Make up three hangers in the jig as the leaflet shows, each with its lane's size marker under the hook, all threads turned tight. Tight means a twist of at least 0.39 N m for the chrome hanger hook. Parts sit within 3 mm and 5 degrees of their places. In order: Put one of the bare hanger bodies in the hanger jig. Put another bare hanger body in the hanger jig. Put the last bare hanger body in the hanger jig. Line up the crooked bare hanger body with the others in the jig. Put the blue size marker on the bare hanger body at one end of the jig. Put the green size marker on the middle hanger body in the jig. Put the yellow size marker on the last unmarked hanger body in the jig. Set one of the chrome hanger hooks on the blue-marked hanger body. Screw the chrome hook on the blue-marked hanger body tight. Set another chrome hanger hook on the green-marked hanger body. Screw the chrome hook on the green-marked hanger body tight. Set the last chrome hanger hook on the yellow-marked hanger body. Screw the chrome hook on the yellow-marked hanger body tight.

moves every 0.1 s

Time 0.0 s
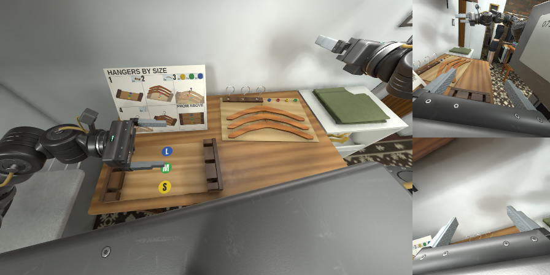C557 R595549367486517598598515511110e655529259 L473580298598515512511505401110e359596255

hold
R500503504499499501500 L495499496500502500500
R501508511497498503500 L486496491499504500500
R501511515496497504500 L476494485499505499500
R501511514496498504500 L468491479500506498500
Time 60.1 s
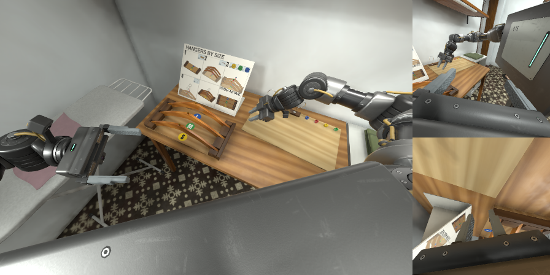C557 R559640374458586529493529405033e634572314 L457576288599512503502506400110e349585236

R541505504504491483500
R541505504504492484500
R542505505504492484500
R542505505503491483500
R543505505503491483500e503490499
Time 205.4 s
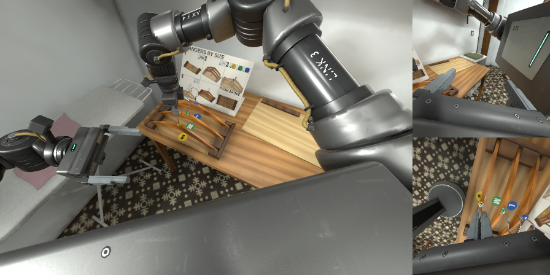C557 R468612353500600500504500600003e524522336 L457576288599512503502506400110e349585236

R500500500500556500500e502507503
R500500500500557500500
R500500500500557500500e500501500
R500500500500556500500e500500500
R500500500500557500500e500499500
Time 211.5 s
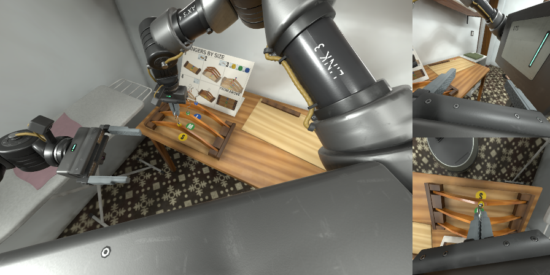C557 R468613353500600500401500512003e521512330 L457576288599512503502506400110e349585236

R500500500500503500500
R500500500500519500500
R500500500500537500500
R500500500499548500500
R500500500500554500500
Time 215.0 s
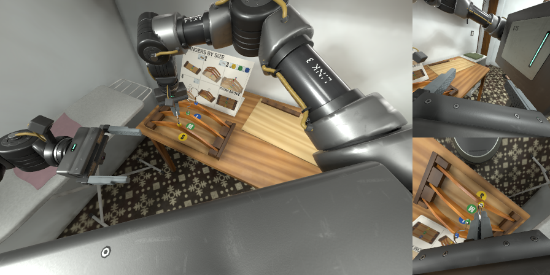C557 R468613353500600500408500461003e525527338 L457576288599512503502506400110e349585236

R500500500500497500540
R500500500500493500540
R500500500500486500536
R500500500500469500500
R501500500500452500500e499486495
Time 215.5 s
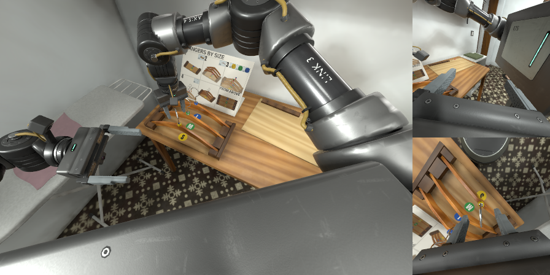C557 R467613353500600500421500439062e524526338 L457576288599512503502506400110e349585236

R501500499500445500500
R500499499500444500500
R500499500500444500500
R500500500500444500500e496486493
R500500500500444500500
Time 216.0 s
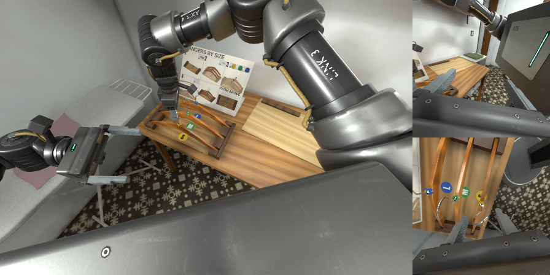C557 R468613353500600500512500401062e523518334 L457576288599512503502506400110e349585236

R501499500500444500500
R500499500500444500500e498493496
R500500500500444500500e499499499
R500500500500444500500e500501500
R500500500500443500500e501500500
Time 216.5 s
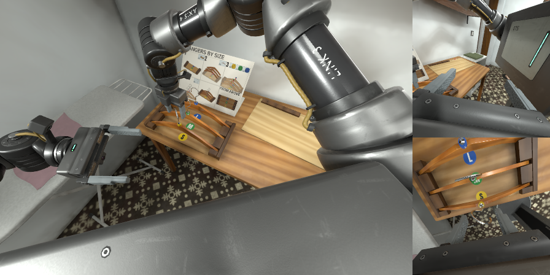C557 R468613353500600500592500460062e522515333 L457576288599512503502506400110e349585236

R500499500500443500500e500499500
R500500500500444500500e500501501
R500500500500444500500e501502501
R501500500500444500500
R501500500500444500500e500498499
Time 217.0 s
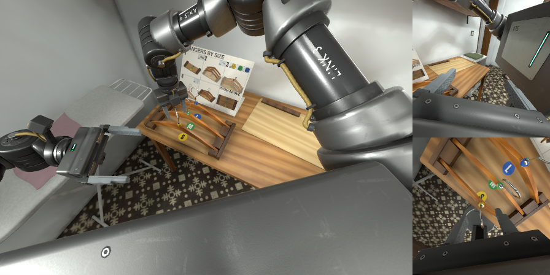C557 R468613353500600500581500559062e522515332 L457576288599512503502506400110e349585236

R500500500500444500500e500501501
R500500500500444500500e500501501
R500500500500443500500e500500500
R501500500500444500500e501501501
R501500500500444500500e501501501
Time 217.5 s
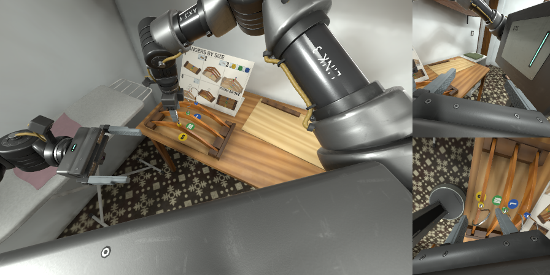C557 R468613353500600500490500599062e522515333 L457576288599512503502506400110e349585236

R500500500500443500500e499499499
R500500500500443500500e499499499
R500499499500444500500e500500500
R500500499500446500460
R501500500500455500460e497496497
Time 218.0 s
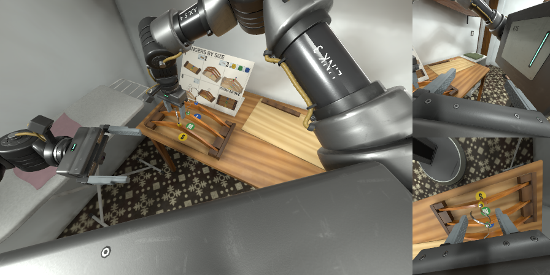C557 R468613353500600500409500542059e522514332 L457576288599512503502506400110e349585236

R500499500500467500460
R500499500500482500460
R500500500500494500469
hold
hold
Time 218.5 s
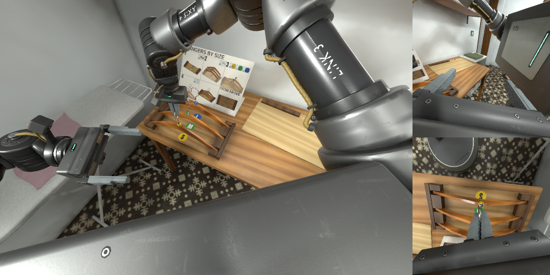C557 R468613353500600500401500512003e521513331 L457576288599512503502506400110e349585236

R500500500500500500500
R500500500500503500500
R500500500500519500500
R500500500500537500500
R500500500500548500500
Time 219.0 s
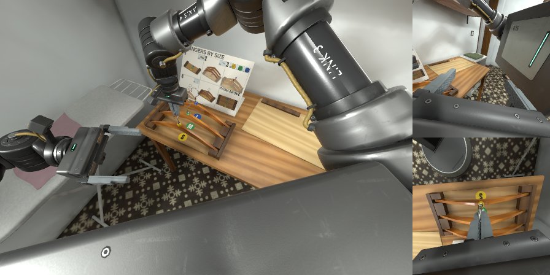C557 R468613353500600500407500538003e522515332 L457576288599512503502506400110e349585236

R501500500500554500500
R500500500500556500500
R500501500500557500500
R500500500500556500500
R500500501500556500500
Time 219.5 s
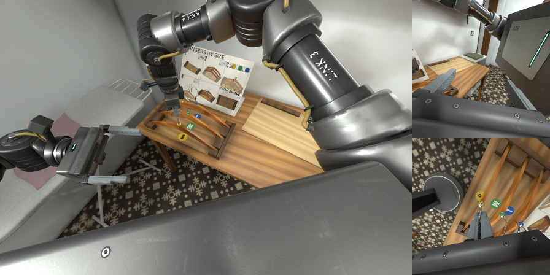C557 R468613353500600500484500599003e524522336 L457576288599512503502506400110e349585236

R500501500500556500500
R500501500500557500500e502505502
R500501500500556500500e500500500
R499500500501557500500e500497499
R499500500500556500500e500499500
